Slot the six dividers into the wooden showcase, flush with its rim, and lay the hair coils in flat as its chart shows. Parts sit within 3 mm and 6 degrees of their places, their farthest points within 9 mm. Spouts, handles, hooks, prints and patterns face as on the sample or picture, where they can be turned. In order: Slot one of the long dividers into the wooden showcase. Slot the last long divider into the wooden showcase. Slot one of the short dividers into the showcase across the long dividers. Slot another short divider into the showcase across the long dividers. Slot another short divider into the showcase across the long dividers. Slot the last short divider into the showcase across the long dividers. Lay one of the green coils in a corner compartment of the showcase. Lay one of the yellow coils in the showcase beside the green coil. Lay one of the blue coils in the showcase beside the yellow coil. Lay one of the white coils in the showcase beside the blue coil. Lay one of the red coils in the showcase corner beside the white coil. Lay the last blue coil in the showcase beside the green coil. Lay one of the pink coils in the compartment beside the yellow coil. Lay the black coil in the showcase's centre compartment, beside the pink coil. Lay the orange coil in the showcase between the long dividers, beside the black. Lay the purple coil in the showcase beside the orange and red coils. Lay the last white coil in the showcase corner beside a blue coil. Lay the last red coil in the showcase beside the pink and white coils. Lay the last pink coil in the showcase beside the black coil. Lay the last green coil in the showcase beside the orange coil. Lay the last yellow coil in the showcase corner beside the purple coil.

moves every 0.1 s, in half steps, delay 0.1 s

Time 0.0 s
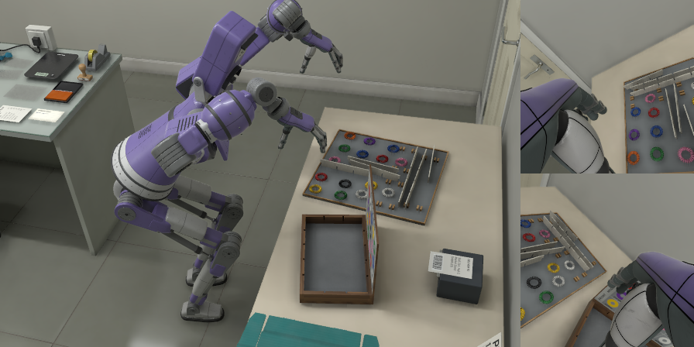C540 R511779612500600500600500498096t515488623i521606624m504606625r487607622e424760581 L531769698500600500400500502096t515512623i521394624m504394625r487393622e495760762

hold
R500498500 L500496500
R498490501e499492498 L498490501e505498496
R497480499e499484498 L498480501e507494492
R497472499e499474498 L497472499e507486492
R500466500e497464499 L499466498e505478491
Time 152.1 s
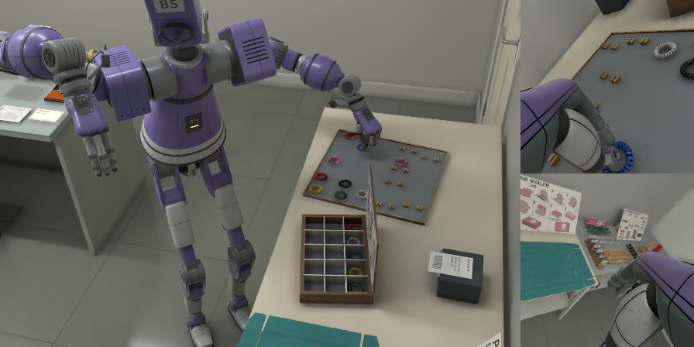C540 R399709522500600500543500410096t515488623i521606624m504606625r487607622e334684591 L569839683500600500437500578000t516463624i516444625m507456568r490458561e491770731

L476456447497500499500
L464472422497500499500
L458486405497500499500
L458494400496500497500e492540479
L458498400495500498500
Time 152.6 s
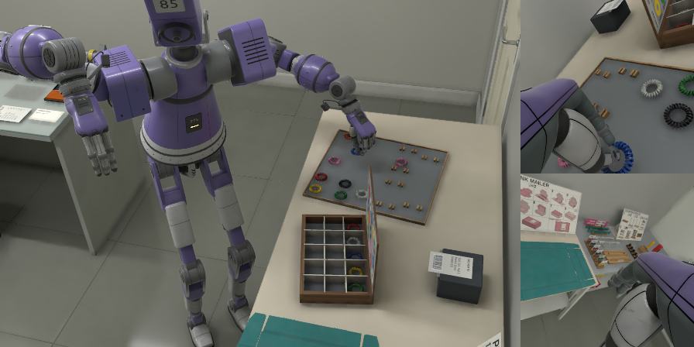C540 R399709522500600500543500410096t515488623i521606624m504606625r487607622e334684591 L561831665501600498437502578000t516463624i516444625m507456568r490458561e490769732

L458500400
L462500400497500499500
L463500398496500497500
L465500397495500498500
L469500400494500496500
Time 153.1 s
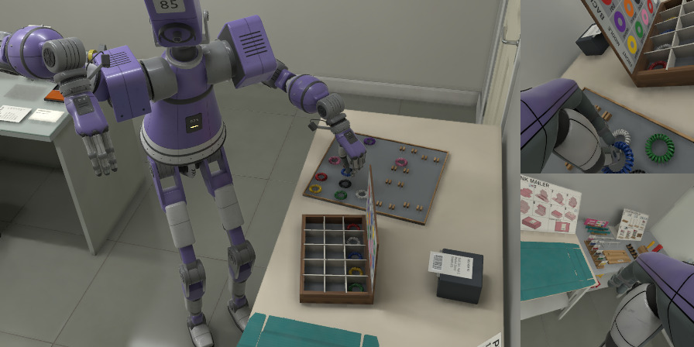C540 R399709522500600500543500410096t515488623i521606624m504606625r487607622e335684591 L550831639503600495437506577000t516463624i516444625m507456568r490458561e490784722

L469500395494500496500
L471500394494500496500
L472500398491500495500e494554420
L473500395491500495500e491550413
L476500396491500495500
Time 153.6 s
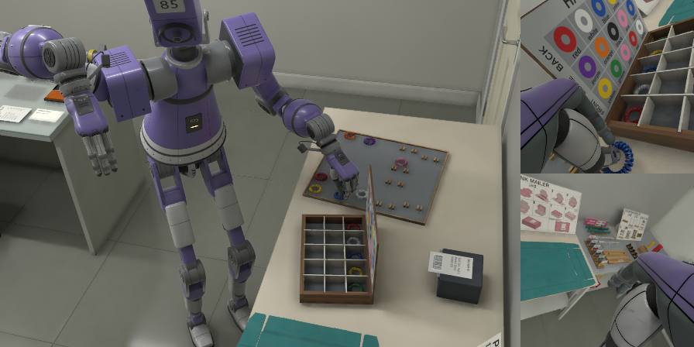C540 R399709522500600500543500410096t515488623i521606624m504606625r487607622e335684591 L542831611507599489437513577000t516463624i516444625m507456568r490458561e491798703

L477500393493500495500
L477502393494500496500
L479500392492500497500
L482500395491500495500e505516420
L484500394490500494500e515508426
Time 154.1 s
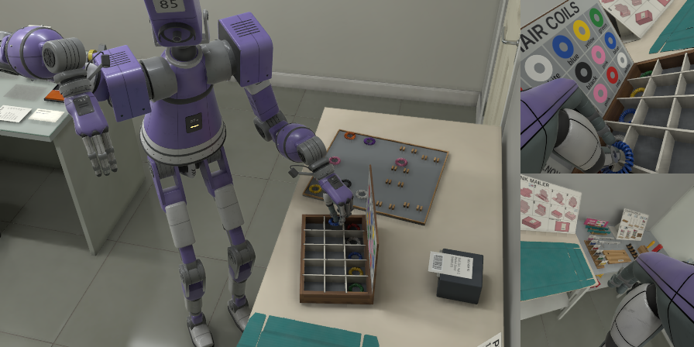C540 R399709522500600500543500410096t515488623i521606624m504606625r487607622e334684591 L536831583510598482437520575000t516463624i516444625m507456568r490458561e488808679

L488500397490500494500e522500431
L488500394488500495500e526496430
L493500394488500495500e532490429
L495502394491500495500e535486425
L496500397491500495500e529482423
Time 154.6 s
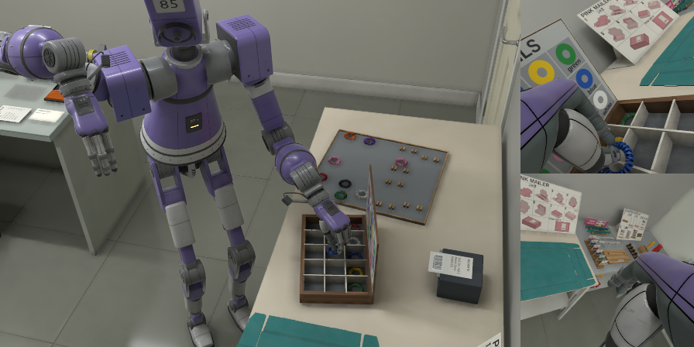C540 R399709522500600500543500410096t515488623i521606624m504606625r487607622e334684591 L533831555515595474439530573000t516463624i516444625m507456568r490458561e494808659

L494506401490500494500e527478427
L495514422491498495500e514480442
L498522445492500497500e508486458
L498518472e504494480
hold
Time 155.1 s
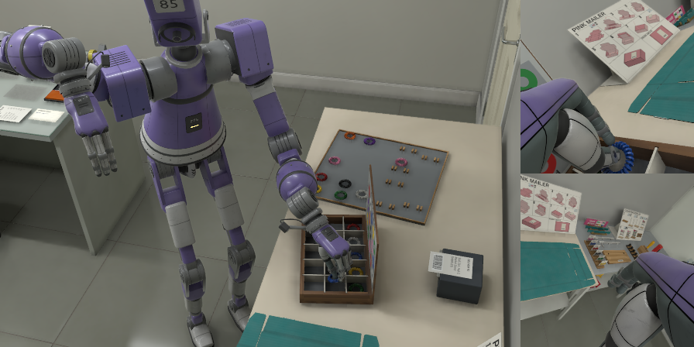C540 R399710522500600500543500410096t515488623i521606624m504606625r487607622e334684591 L531834533519593467440537571000t516463624i516444625m507456568r490458561e499803642

hold
L501500502
hold
hold
L503500501
hold
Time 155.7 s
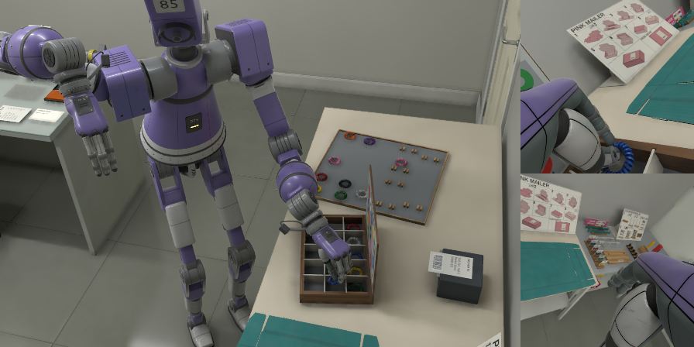C540 R399709522500600500543500410096t515488623i521606624m504606625r487607622e334684591 L531835533519593467440537570000t516463624i516444625m507456568r490458561e499803642

hold
hold
L500512500
L500524500e506498499
L500532500e513494500
L502530499e508496498
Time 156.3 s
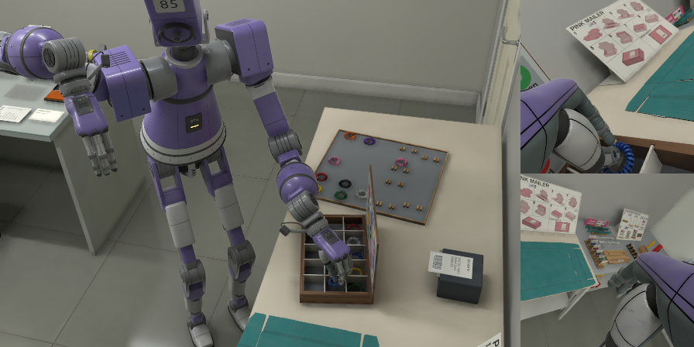C540 R399709522500600500543500410096t515488623i521606624m504606625r487607622e334684591 L531837533519593467440537571000t516463624i516444625m507456568r490458561e500803642

L500528500e499500498
L497522499e496502497
L498512501
L500506500
Lt500499500i500501500m500500501r500501501
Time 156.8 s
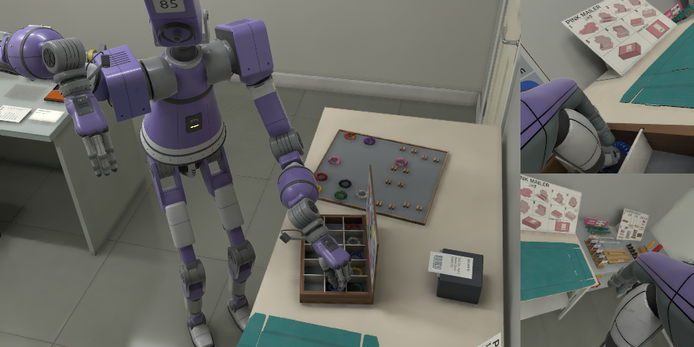C540 R399710522500600500543500410096t515488623i521606624m504606625r487607622e334684591 L531843533519592467440537571000t516463624i516444625m507456568r490458561e500802642

Lt499501500i499498500m500500502r500501504
Lt499503500i499496500m499499503r500501505
Lm499500502
Lm500500502
Lm500500502
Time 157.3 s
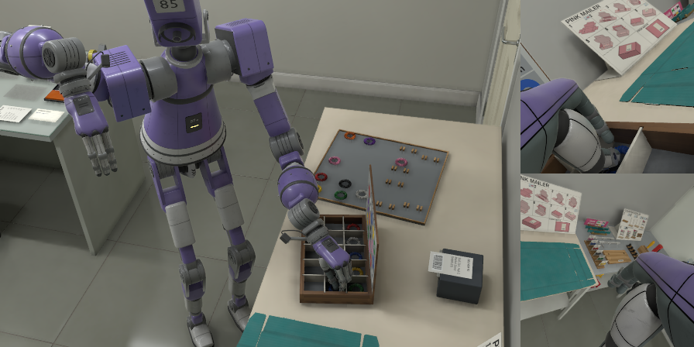C540 R399709522500600500543500410096t515488623i521606624m504606625r487607622e334684591 L531843533519592467440537570003t515466624i516441625m506455571r490460565e500802641

Lm500500502
hold
Lm500501501
hold
L500496500
L500480500
L500458500
L499432503503500501500
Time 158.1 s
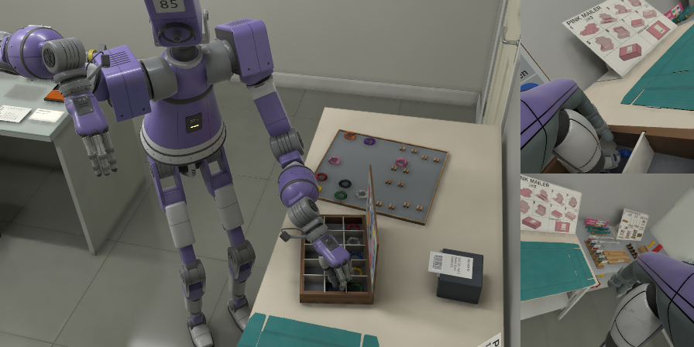C540 R399709522500600500543500410096t515488623i521606624m504606625r487607622e334684591 L531841533519592467440537570003t515466624i516440625m506456574r490460566e500802642

L498410505506500504500
L498396510509500505500
L495392513509500505500t501501500i500499500e533480486
L491402531509500505500
L483414553510500506500t500501500
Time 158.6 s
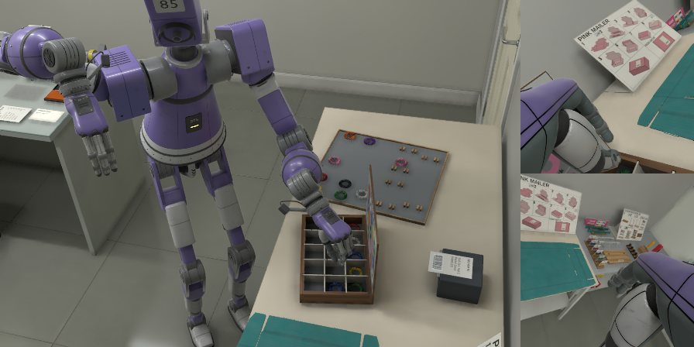C540 R399710522500600500543500410096t515488623i521606624m504606625r487607622e334684591 L531816536516595472439532572004t515467624i516440625m506456574r490460566e506799640

L475436577512502505500
L471462590512502505500
L471482601510500506500
L476494605510500506500
L487500606510500506500e512504579
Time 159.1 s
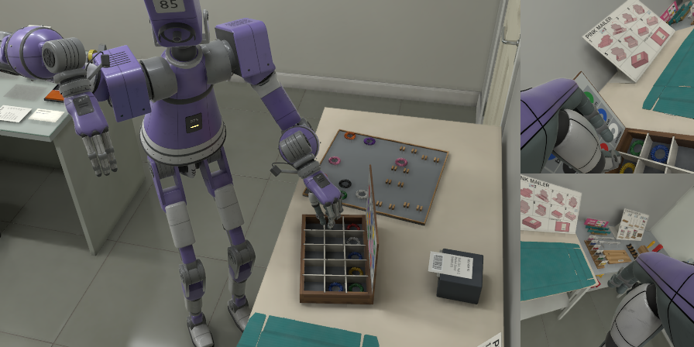C540 R399709522500600500543500410096t515488623i521606624m504606625r487607622e334684591 L524804559511597480438522575004t515467624i516439625m506456574r490460566e510800650

L499500607512500505500e517496585
L515502608512500505500
L529502604509500505500
L541502602509500505500
L551500600509500505500
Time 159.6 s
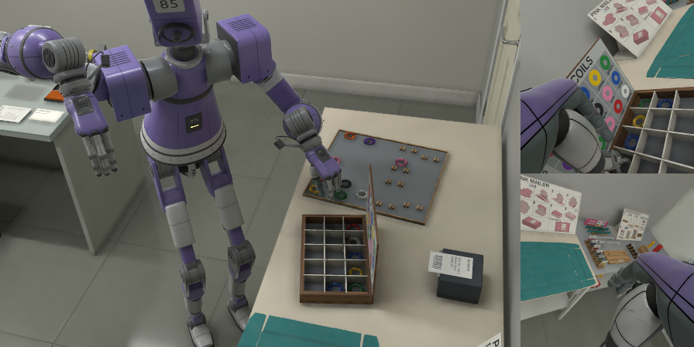C540 R399709522500600500543500410096t515488623i521606624m504606625r487607622e334684591 L527804587507599488438514577004t515467624i516439625m506456574r490460566e514799673

L556500593507500505500
L563502592507498505500
L563500592509498505500
L560500591508500503500
L556500595508500503500
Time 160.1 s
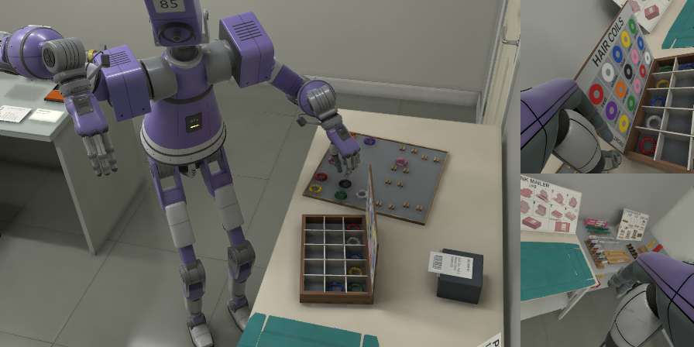C540 R399709522500600500543500410096t515488623i521606624m504606625r487607622e334684591 L543804612502600495437505577004t515467624i516439625m506456574r490460566e515790698

L547500600508500503500
L534500601506500504500
L525500606
L510500607
L495502607e413492545
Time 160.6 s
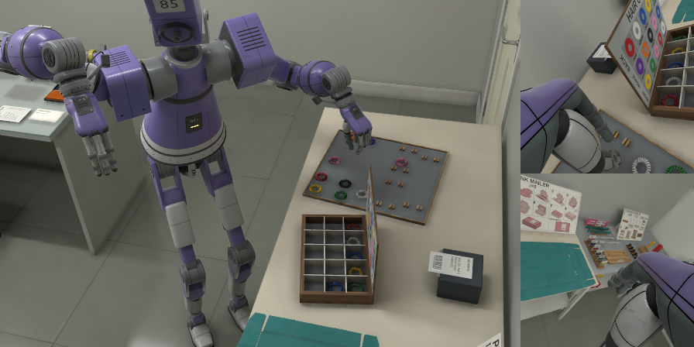C540 R399709522500600500543500410096t515488623i521606624m504606625r487607622e334684591 L553804639500600499437500578004t515467624i516439625m506456574r490460566e504784715

L481504607e404492540
L472512603
L470532597
L472552585
L477578567
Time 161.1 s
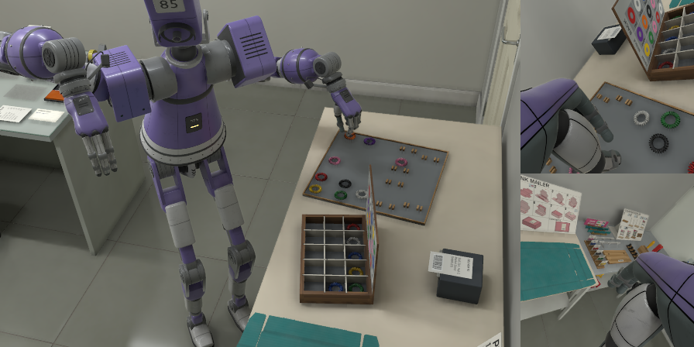C540 R399709522500600500543500410096t515488623i521606624m504606625r487607622e334684591 L548808666500600499437500578004t515467624i516439625m506456574r490460566e479781726

L484594545
L492604529
L496602515e476516483
L497588508e494498501
L497568504e506482517
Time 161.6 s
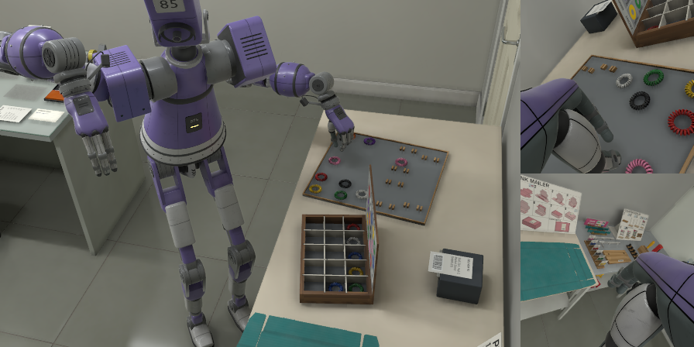C540 R399709522500600500543500410096t515488623i521606624m504606625r487607622e334684591 L545833675500600499437500578004t515467624i516439625m506456574r490460566e464783723

L499540503e510484515
Le504492507
hold
hold
L498510501e501498502
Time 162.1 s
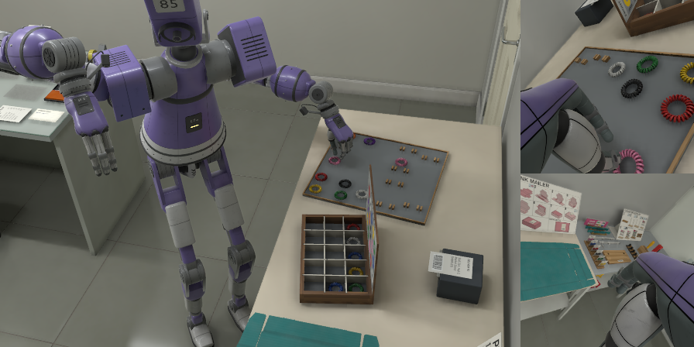C540 R399709522500600500543500410096t515488623i521606624m504606625r487607622e334684591 L545840676500600500437500578004t515467624i516439625m506456574r490460566e465780726

L498520501e502496504
L498526501e507494505
L499526498e509496505
L500522500e510494506
L500514500e508492507
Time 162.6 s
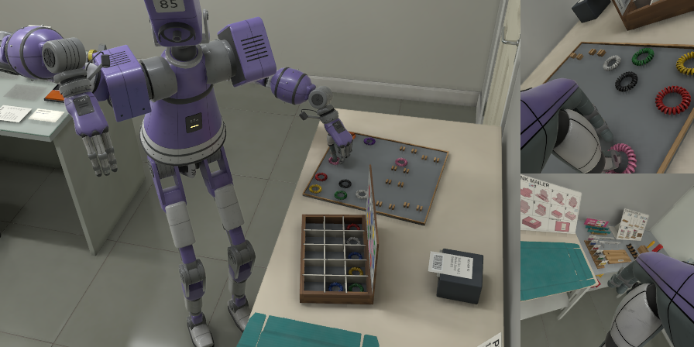C540 R399710522500600500543500410096t515488623i521606624m504606625r487607622e334684591 L544846676500600500437500578004t515467624i516439625m506456574r490460566e466780727

Le503494505
L500502500
hold
Lt500496500i500504500
hold
Li500504500
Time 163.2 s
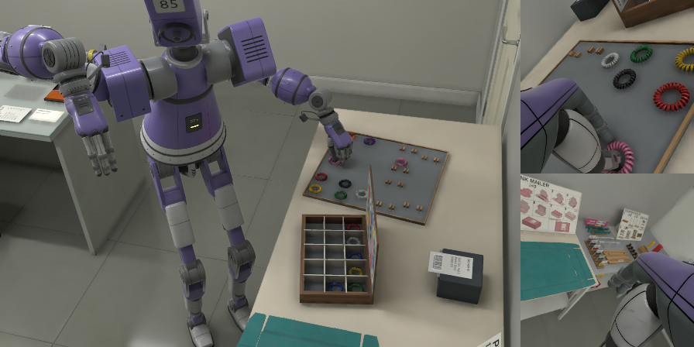C540 R399709522500600500543500410096t515488623i521606624m504606625r487607622e334684591 L544847676500600500437500578004t515467624i516440625m506456574r490460566e468779728

Lt500499500i500501500
Lt500497499i500504499m500500498r500500498
Li501504499m500500497r500500497
Lt500496499m500500497
Lm500500497r500500497
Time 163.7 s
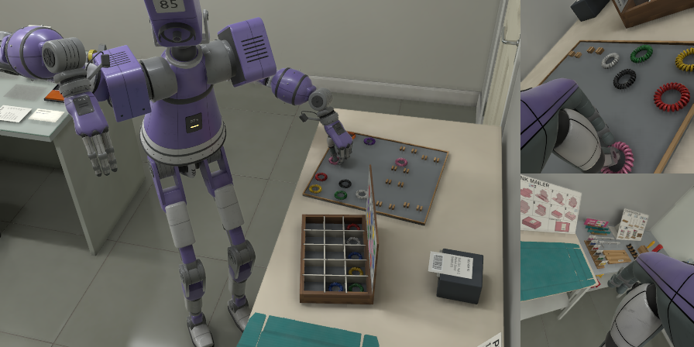C540 R399709522500600500543500410096t515488623i521606624m504606625r487607622e334684591 L544847676500600500437500578000t515464624i516444625m506456572r490460563e468779728

L500496500m500500497r500499498
L500490500
L500478500i500503499
L500460500r500500499
L500460500
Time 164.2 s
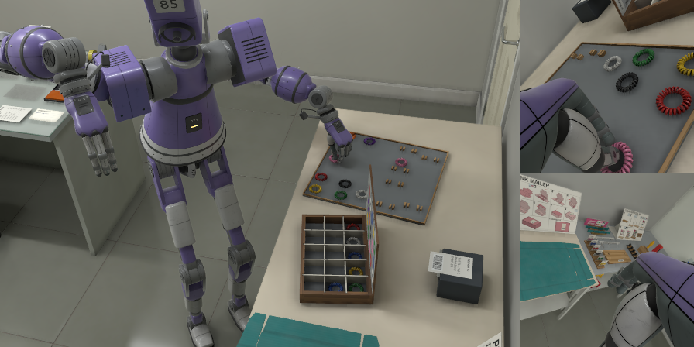C540 R399709522500600500543500410096t515488623i521606624m504606625r487607622e334684591 L544844676500600500437500578000t515463624i516444625m506456569r490459561e467778728

hold
L500496500
hold
hold
L498478487
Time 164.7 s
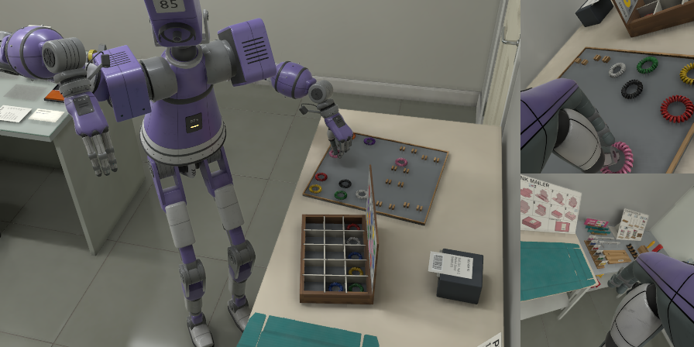C540 R399709522500600500543500410096t515488623i521606624m504606625r487607622e334684591 L544839676500600500437500578000t515463624i516444625m506456569r490459560e467775730

L498456468
L495456436
L493470408
L494486392
L494496387e538566446
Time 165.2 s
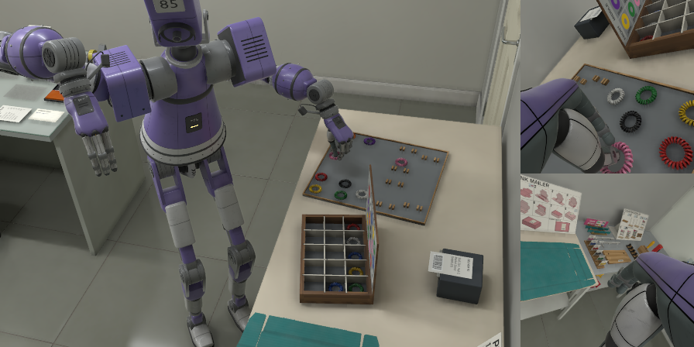C540 R399709522500600500543500410096t515488623i521606624m504606625r487607622e334684591 L543831660500600500437500578000t515463624i516444625m506456569r490459560e471778728

L492500388
L491498386
L492498388496500497500
L492500388494500496500
L490500385491500495500
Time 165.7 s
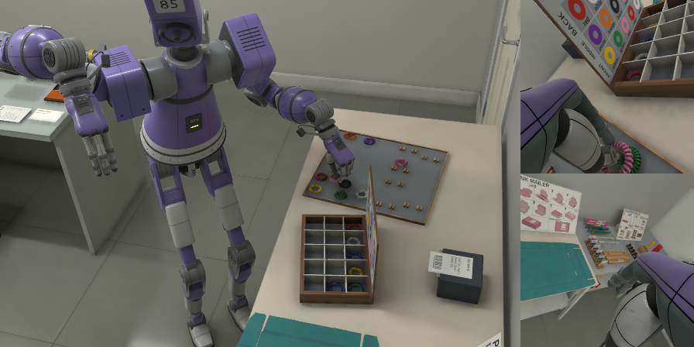C540 R399709522500600500543500410096t515488623i521606624m504606625r487607622e334684591 L540831631501600498437502578000t515463624i516444625m506456569r490459560e481795711

L489500387490500494500
L489500387490500494500
L490500389491500495500
L491500391491500495500e520522423
L491500386488500495500e519516424
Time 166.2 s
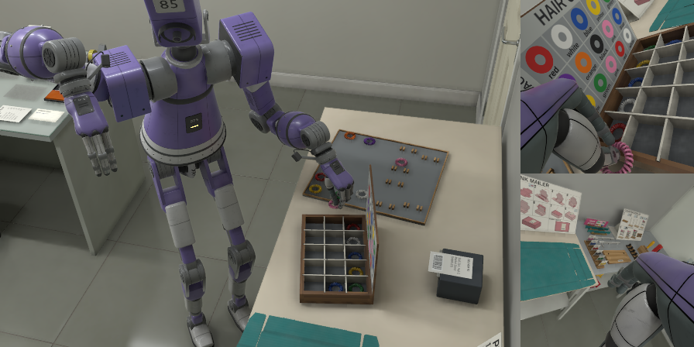C540 R399709522500600500543500410096t515488623i521606624m504606625r487607622e334684591 L537831600505599491437510577000t515463624i516444625m506456569r490459560e485806689

L492500388488498493500e520510432
L490500389485498492500e517508434
L489502392484500490500e518504438
L488502390482500491500e518500438
L491502391482500491500e524496439
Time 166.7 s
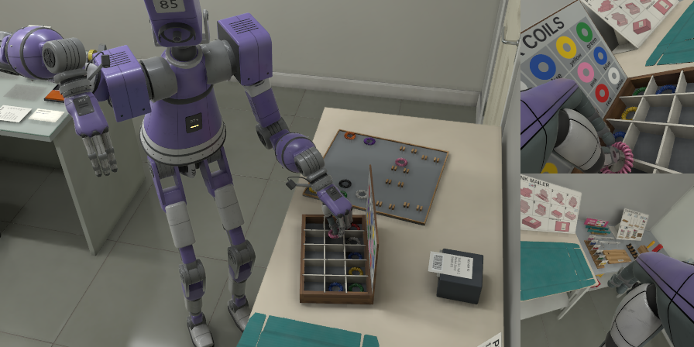C540 R399710522500600500543500410096t515488623i521606624m504606625r487607622e334684591 L534831570513597479438524574000t515463624i516444625m506456569r490459560e490809670

L490504398484500490500e525492441
L494514419487500491500e519492453
L496522442488500495500e513494467
L498518472e506498486
Le503498496
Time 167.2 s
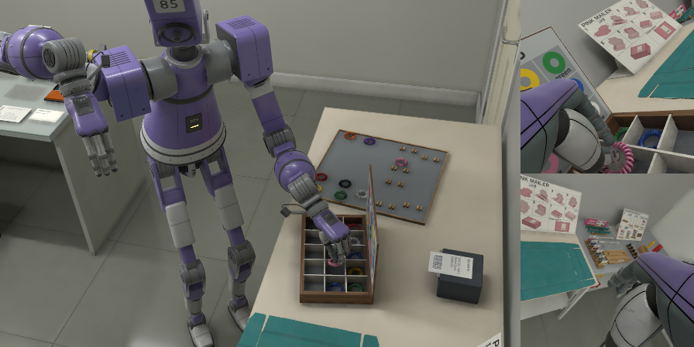C540 R399710522500600500543500410096t515488623i521606624m504606625r487607622e334684591 L532834548519593468440537571000t515463624i516444625m506456569r490459560e495807655

L500500500
hold
L501506502
L501514502
L501526502
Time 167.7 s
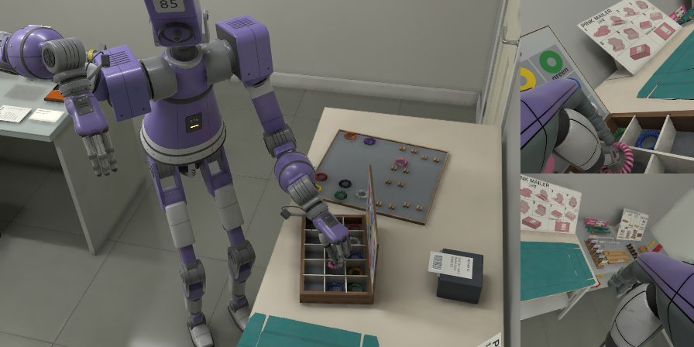C540 R399709522500600500543500410096t515488623i521606624m504606625r487607622e334684591 L532835548519593467440537571000t515463624i516444625m506456569r490459560e495807655

L498532501
L498532501e504500503
L500526500e513498505
L502520499e515496504
L500512500e507498501
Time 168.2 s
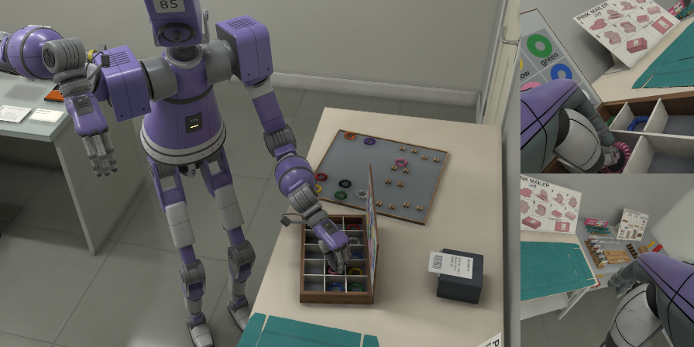C540 R399710522500600500543500410096t515488623i521606624m504606625r487607622e334684591 L532842548519593467440537571000t515463624i516444625m506456569r490459560e495807655

L500506500e502500499
Lt500498500i500501500m500500501r500500501
Lt500501500i500498500m500500502r500501504
Lt500503500i499496500m500499504r500501505
Lt500503500m500500502r500501504
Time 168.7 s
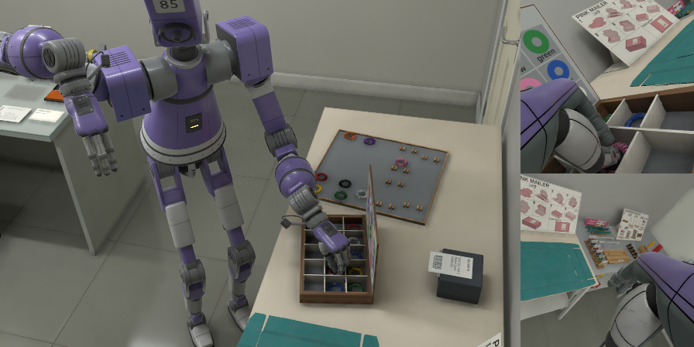C540 R399709522500600500543500410096t515488623i521606624m504606625r487607622e334684591 L532844548519593467440537571000t515464624i516443625m506456570r490460563e496807655

Lm500500502
Lm500500502r500500501
Li500499500m500500502
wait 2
L501482502
L501460506
